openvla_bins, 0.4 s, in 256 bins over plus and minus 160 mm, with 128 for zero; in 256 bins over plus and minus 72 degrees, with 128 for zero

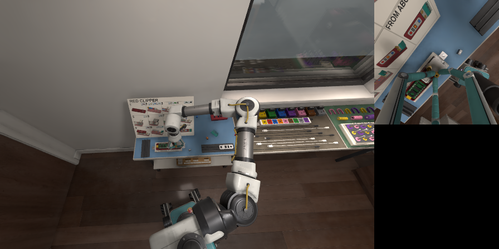R -75 144 1018, -1 51 86, 23 84 -49, 12, tips 0 -11 198, 13 5 199, -12 3 199. Base. Head -22 60. Camera 1012, 0 -49 -87

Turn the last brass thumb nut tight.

128 125 124 128 99 78 18 128 128 128 127 128 128 128 128 128 128 128 128 128 128
